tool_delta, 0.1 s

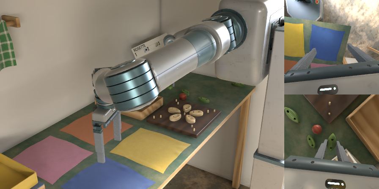R 142 808 1844, 0 100 1, -100 0 -7, 35. L -127 668 989, 0 100 0, -33 0 -94, 128. Base. Camera 890, -1 43 90, 100 2 0

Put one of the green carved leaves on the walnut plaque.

R555488496500501494465 L499500500 B500500500
